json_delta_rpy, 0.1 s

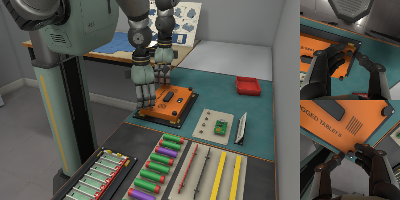R 355 -101 56, 2 -1 -100, 66 -75 3, 26, tips 0 -23 145, 23 20 146, 0 20 146, -23 20 146. L 356 97 56, 0 -2 -100, -20 98 -2, 27, tips 0 23 145, 23 -20 146, 0 -21 146, -23 -20 146. Base. Camera 669 -722 467, -36 79 -50, 91 41 -1

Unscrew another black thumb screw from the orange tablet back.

{"right": {"position": {"x": 0.7, "y": -0.3, "z": -0.1}, "rotation": {"roll": 0.1, "pitch": 0.2, "yaw": -12.9}}, "left": {"position": {"x": 0.4, "y": 0.0, "z": -0.2}, "rotation": {"roll": -0.2, "pitch": 0.1, "yaw": -12.9}, "grip": 0.20}}
